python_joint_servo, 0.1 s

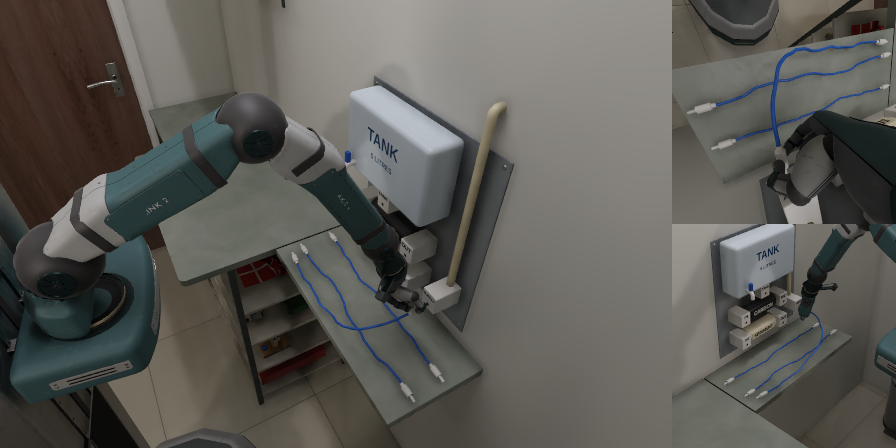R joints 1 56 93 9 -127, 671 -42 980, 63 -49 -61, -21 64 -74, 4, tips 19 32 108, 18 56 109, 7 46 62. Torso joints 838. Camera 287 -561 1775, 26 71 -65, 94 -34 0
arm.servo_j([0.011, 0.978, 1.624, 0.155, -2.211])
arm.gripper.move(0.004)
arm.move_thumb(0.019, 0.032, 0.108)
arm.move_index(0.018, 0.056, 0.109)
arm.move_middle(0.007, 0.046, 0.062)
torso.move(0.838)

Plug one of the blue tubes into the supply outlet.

arm.servo_j([0.007, 0.984, 1.596, 0.211, -2.262])
arm.gripper.move(0.000)
arm.move_thumb(0.018, 0.041, 0.099)
arm.move_index(0.022, 0.042, 0.100)
arm.move_middle(0.007, 0.046, 0.061)
